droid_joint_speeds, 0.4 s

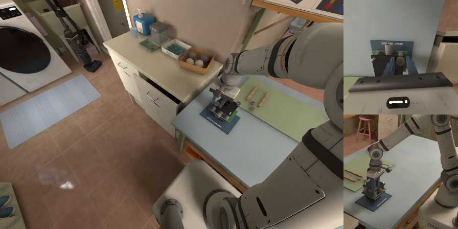R joints -40 15 114 0 51 -147, 403 292 130, 0 0 -100, -12 99 0, 30. Torso joints 489. Base. Camera -27 198 626, 38 37 -85, 69 -72 0

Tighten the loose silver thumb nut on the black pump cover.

[-0.01, 0.00, -0.01, -0.01, 0.01, -0.60, 0.82, 0.000, 0.000, 0.000, 0.000]
